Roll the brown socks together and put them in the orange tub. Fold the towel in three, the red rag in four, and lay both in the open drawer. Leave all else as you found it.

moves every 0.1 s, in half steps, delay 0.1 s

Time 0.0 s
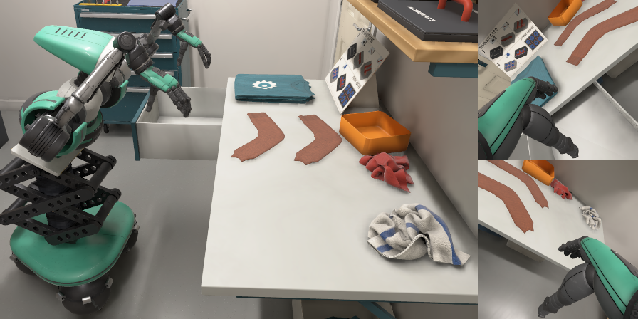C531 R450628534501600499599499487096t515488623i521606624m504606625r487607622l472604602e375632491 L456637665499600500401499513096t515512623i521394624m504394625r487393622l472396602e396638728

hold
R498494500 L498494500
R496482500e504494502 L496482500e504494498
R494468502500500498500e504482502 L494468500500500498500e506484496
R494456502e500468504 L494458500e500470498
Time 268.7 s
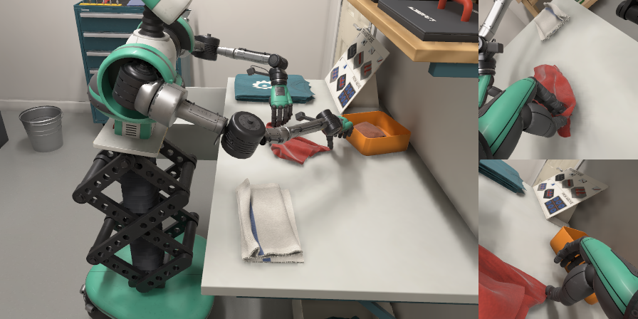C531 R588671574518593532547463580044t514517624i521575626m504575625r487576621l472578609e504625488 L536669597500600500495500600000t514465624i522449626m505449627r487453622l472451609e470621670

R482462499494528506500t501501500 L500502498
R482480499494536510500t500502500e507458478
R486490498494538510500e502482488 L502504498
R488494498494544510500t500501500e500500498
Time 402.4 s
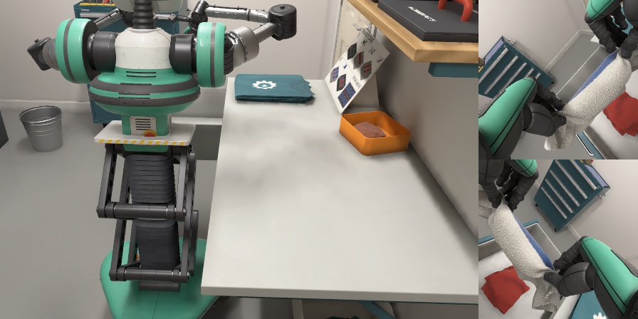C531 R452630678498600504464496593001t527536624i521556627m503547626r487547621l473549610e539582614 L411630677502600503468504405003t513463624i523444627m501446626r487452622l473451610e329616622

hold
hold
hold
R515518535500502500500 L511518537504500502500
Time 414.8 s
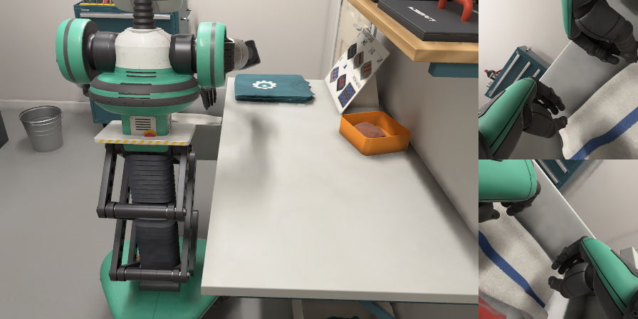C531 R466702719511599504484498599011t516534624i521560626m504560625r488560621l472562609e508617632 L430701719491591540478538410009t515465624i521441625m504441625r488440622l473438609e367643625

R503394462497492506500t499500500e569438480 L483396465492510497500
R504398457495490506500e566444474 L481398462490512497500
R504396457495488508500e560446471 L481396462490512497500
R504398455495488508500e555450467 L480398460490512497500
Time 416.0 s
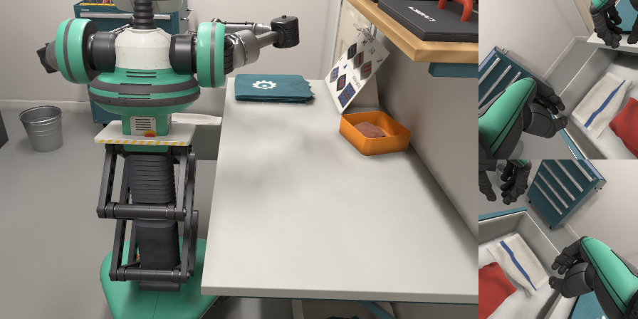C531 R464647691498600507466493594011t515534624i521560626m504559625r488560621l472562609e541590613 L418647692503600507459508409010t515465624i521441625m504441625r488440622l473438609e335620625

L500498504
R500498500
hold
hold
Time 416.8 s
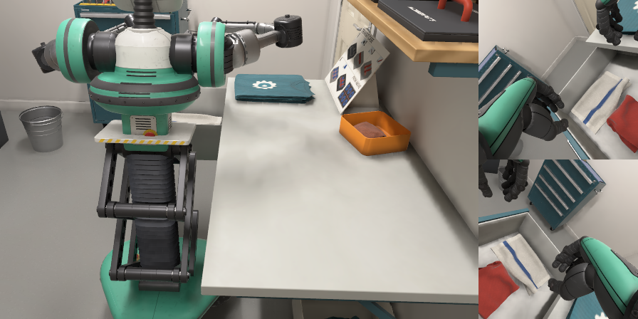C531 R465644685497600508465491593025t515527624i521567626m504567625r488567621l472569609e543589610 L415644687504600508460508409024t515472624i521434625m504433625r487433622l473431609e331619623

R505476441502498502500r500510500 L473474442504502500500r500489500
R505476443502498502500 L473476444502502500500
R505476441502498500500 L473476442502502498500
R505476439504498500500 L473476440502502498500r500499500e456474458
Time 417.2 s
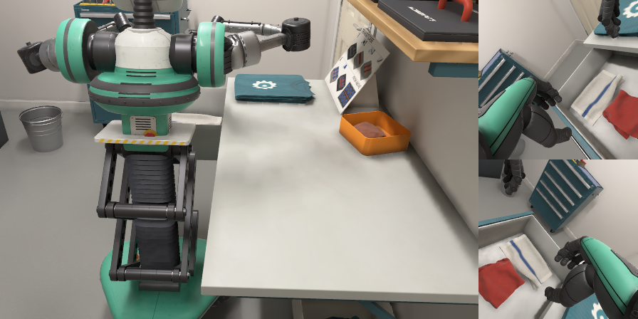C531 R466639673496599511464489593050t515514624i521579626m504579625r488579621l472581609e549589601 L410639675505599510458511410049t515485624i521421625m504421625r487420622l473419609e323617615

R505474441504498502500 L473474442504502498500
R505476445502498502500 L475476446
R503486466 L485486465500502500500
hold
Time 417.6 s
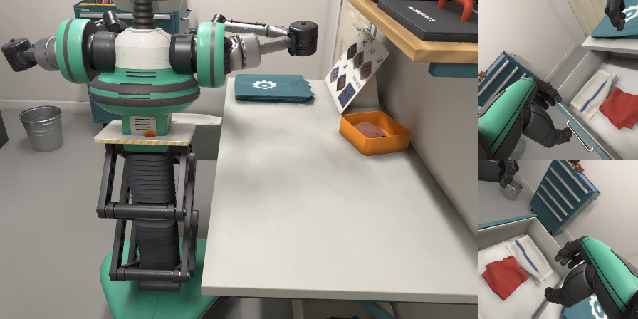C531 R467634661495599513463486592050t515514624i521579626m504579625r488579621l472581609e554590592 L404634663506599513458514411050t515486624i521421625m504421625r487420622l473418609e314612606

R500500500
L500500502
hold
hold
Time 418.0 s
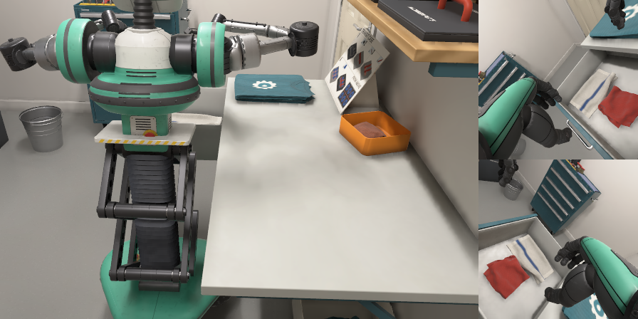C531 R467634661495599513463486592050t515514624i521579626m504579625r488579621l472581609e554590591 L404634663506599512457514411050t515486624i521421625m504421625r487420622l473418609e313611605

hold
hold
hold
hold
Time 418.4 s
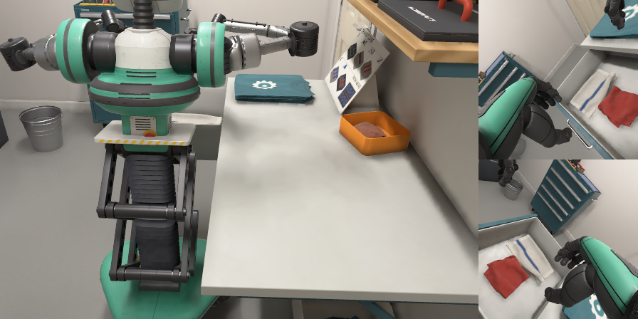C531 R467634661495599513463486592050t515514624i521579626m504579625r488579621l472581609e554590591 L404634663506599512457514411050t515486624i521421625m504421625r487420622l473418609e313611605

hold
hold
hold
hold
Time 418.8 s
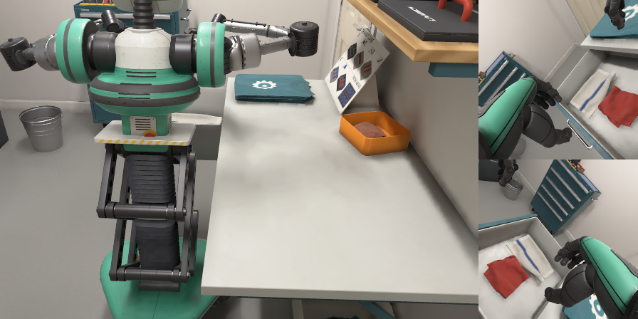C531 R467634661495599513463486592050t515514624i521579626m504579625r488579621l472581609e554590591 L404634663506599512457514411050t515486624i521421625m504421625r487420622l473418609e313611605

done
